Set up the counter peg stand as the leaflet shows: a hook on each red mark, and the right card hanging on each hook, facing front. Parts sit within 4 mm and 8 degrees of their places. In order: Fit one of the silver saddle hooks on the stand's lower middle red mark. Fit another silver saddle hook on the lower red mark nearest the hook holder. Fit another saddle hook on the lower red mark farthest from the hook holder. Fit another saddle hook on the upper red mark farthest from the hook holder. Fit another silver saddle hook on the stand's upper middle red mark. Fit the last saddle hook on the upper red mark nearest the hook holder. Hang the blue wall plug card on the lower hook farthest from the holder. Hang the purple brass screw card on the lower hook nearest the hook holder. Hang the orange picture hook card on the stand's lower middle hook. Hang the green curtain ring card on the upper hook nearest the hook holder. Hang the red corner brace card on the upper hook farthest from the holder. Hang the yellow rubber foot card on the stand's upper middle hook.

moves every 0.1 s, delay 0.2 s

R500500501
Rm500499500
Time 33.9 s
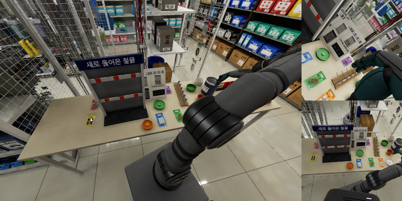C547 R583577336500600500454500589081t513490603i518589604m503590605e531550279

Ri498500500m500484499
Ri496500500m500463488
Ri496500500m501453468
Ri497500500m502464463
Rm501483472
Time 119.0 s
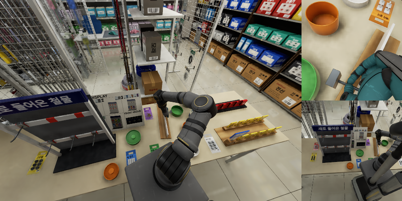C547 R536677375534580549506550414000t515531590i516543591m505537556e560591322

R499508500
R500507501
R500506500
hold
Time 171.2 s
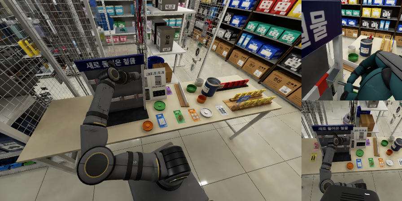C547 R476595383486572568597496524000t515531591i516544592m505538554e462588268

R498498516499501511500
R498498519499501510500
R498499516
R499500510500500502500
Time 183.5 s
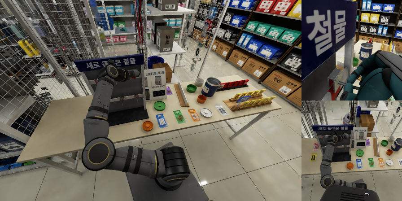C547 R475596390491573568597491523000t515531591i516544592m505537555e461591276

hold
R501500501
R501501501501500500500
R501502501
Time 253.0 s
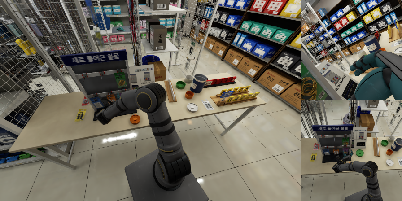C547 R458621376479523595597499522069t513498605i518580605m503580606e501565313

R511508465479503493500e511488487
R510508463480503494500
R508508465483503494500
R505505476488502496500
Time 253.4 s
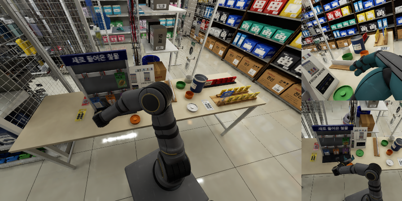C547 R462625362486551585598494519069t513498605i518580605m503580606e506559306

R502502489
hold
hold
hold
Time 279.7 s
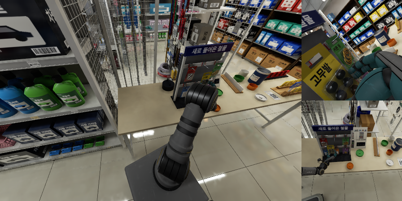C547 R602618403474500597597500526055t512505605i518571605m503572605e545568314

R504497515
Rt502514499m501494499
hold
hold
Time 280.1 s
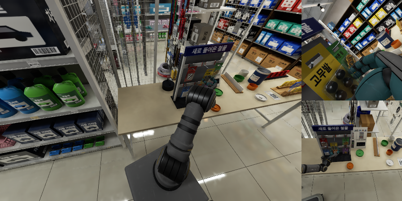C547 R605616409476493597597500524055t512505605i518571605m503572605e546572317

hold
R499499508
R499499516499500500500
R498499521
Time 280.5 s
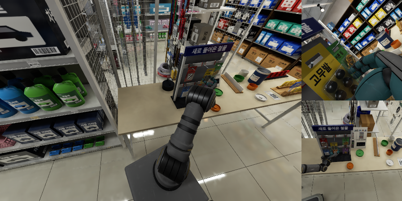C547 R605616410477493597597500523055t513504604i518571605m504572605e546572318

R497500522499500500500
R495501523
R495501524
R495502522
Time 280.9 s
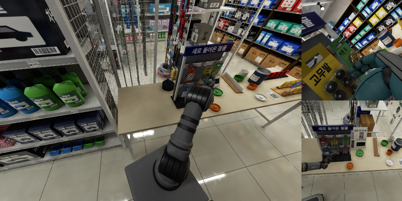C547 R604616418477494597597500524055t513504604i518571605m504572605e547575321

R496502518
R497503511
R498504505
hold
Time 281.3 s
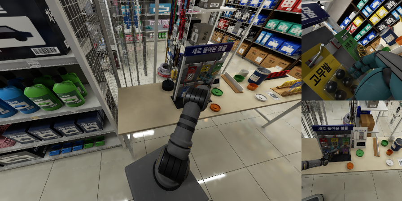C547 R603617425477494597597500524055t513504604i518571605m504572605e547579323

R500501500
Rt499515500m499495500
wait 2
Rt500508500i500495500m500498500
Rt501500500i500499500m501500500
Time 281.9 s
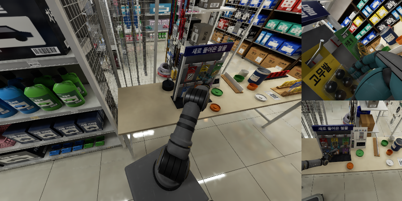C547 R603618425477494597597500523057t514503605i518572605m504572606e547580324

Rt500499500i500501500m501501500
Rt500499500i500502500m500502500
Rt500498500i500503500m500503500
Rt500498500i500503500m500503500
Rt499495500i500507500m500507500
Rt499497500
hold
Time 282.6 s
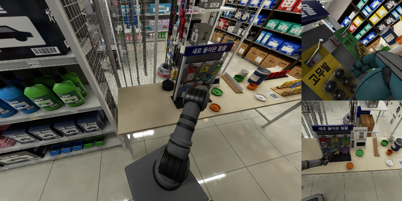C547 R603618425477495597597500523062t514500605i518575605m504575606e547580324

hold
R501500495
R503500486
R505500475
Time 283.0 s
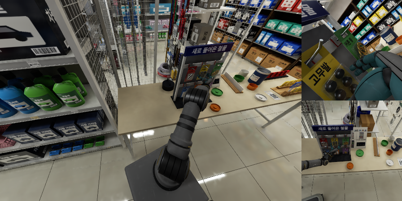C547 R603618425477494597597500523070t513498605i518580605m504580606e547580324

R506501466
R501510462500499499500
R491524463501499499500
R480538468502498499500
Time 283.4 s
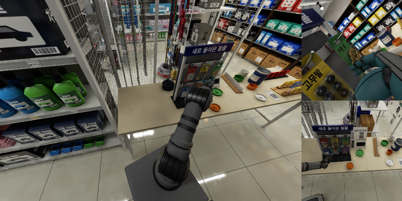C547 R605619414477494597597500523070t513498605i518580605m504581606e547575320

R473547475e500513511
R469553482501498500500e500520516
R468555488500499501500e499525518
R467555494
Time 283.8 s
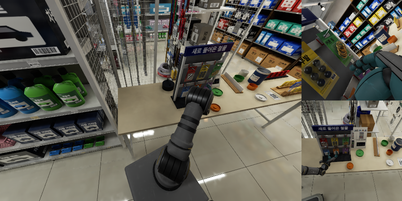C547 R597634404475493597597499525070t513498605i518580605m504581606e547578322

R466554501500501501500
R465550509
R468544517499501500500
R474532525499501500500
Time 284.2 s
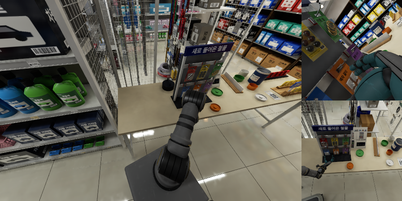C547 R585654403476493597597500524070t513498605i518580605m504581606e547589329

R481518530
R487507530
R492501525
R495500517
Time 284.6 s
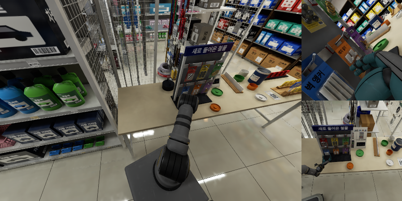C547 R577662413476493597597500524070t513498605i518580605m504581606e544598333

hold
hold
hold
Rt500503500i500497500m500498500
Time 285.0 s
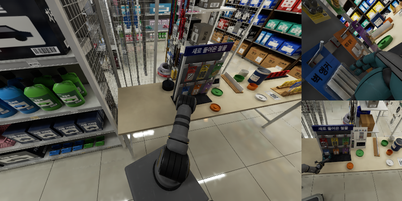C547 R576662417477494597597500524070t513498605i518580605m504581606e544599334

Rt500505500i500494500m500496500
Rm500496500
Rt500504500i500494500m500495500
Rt500504500i500494500m500495500
Rt500504500i500494500m500495500
Rt500499500i499500500m500495500
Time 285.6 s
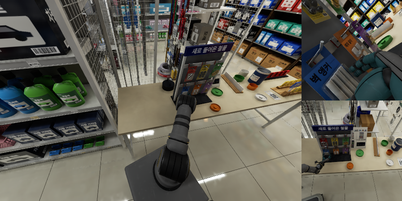C547 R576662417476494597597500524060t513503605i518574605m504576606e544599334

Rm500495500
Rt500503500i500498500m500500499
Rt500510500i500494500m500499499
Rt500516500i500490500m500498499
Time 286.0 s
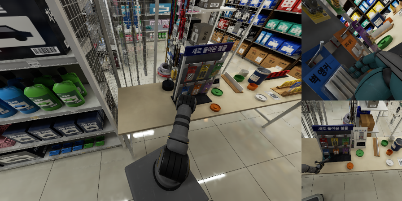C547 R576662417476494597597500524058t513502605i517573605m504571606e544599334

Rt500516500m500496500
Ri500490500m500495500
R500498501i500489499
R500497501m500494499
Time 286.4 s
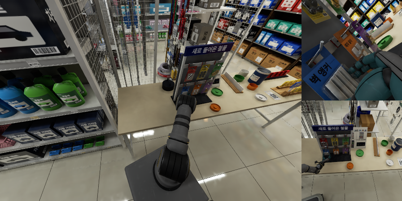C547 R576662417476494597597500524055t513505605i518572605m504572605e544599334

R500497502
R500498502
R500499502
R499500502
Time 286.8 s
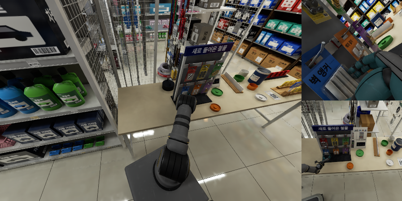C547 R576662417476494597597500524054t513504605i518571605m504571605e544599334

R499502501
R499504500
R500503500
hold
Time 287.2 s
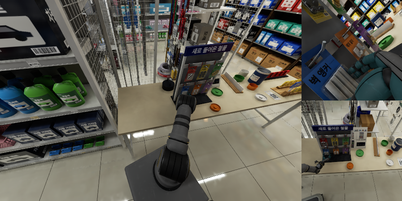C547 R576662418476494597597500524054t513504605i518571605m504571605e543599334

hold
R500499500
R500497500
R502496500t502515499i499491500m500496500
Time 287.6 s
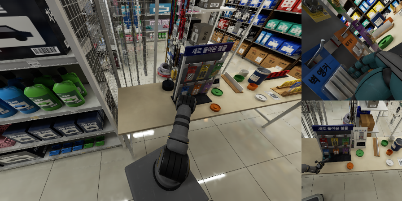C547 R576662418476494597597500524054t513504605i518571605m504571605e544600334

R503497500
R503499500
R501501500
R500503500
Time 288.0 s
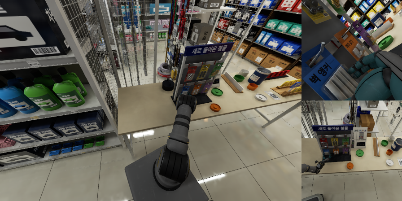C547 R577662418476494597597500524055t514505605i517572606m504572605e544599334

R500503500
hold
hold
Rt500511500i500492500m500496500
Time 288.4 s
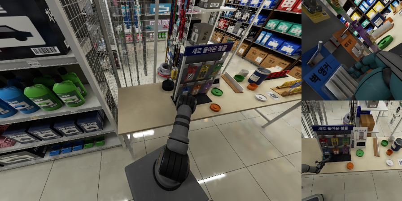C547 R577663418476494597597500524056t514504605i518572606m504572606e544600334

Rt500504500i500497500m500499500
Rt500499500i500501500m500501500
Rt500499500i500501500m500502500
Rt500498500i500502500m500502500
Rt500498500i500503500m500503500
Rt500495500i500506500m500507500
Rt499496500
Rt499498500i500504500
hold
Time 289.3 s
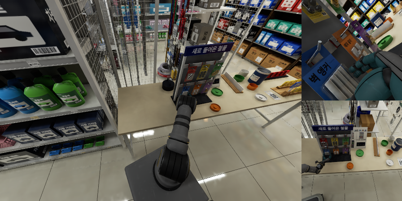C547 R577663418476494597597500524066t514499605i518578606m504578606e544600334

R500500499
R502500492
R504500482
R505499470
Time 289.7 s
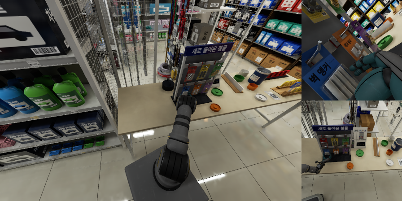C547 R577663417476494597597500524069t513498605i518580606m504580606e544600334

R503498462
R493495457
R482492456
R474490459
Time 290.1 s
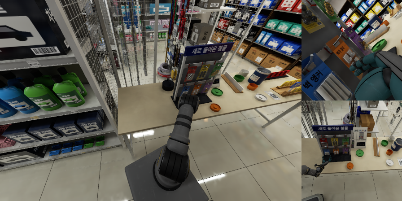C547 R578662405477494597597500523069t513498605i518580606m504580606e546595332

R473490464
R477492470
R482494477e492491499
R488496486
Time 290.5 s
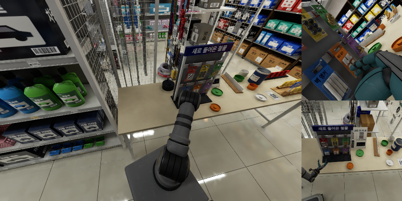C547 R569659391477494597597500523069t513498605i518580606m504580606e544588330

hold
hold
hold
hold
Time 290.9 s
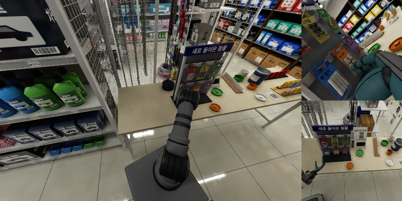C547 R566658387477494597597500523069t513498605i518580606m504580606e542587330

hold
hold
hold
hold
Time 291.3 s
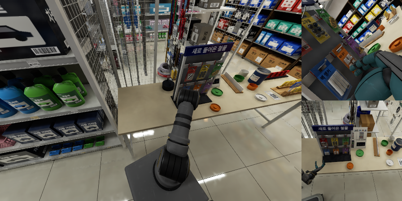C547 R566658387477494597597500524069t513498605i518580606m504580606e542587330

hold
hold
hold
hold
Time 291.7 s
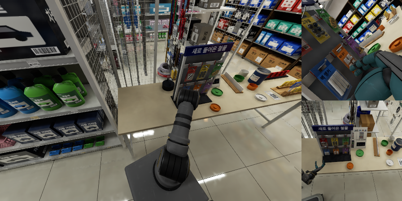C547 R566658387477494597597500524069t513498605i518580606m504580606e542587330

done
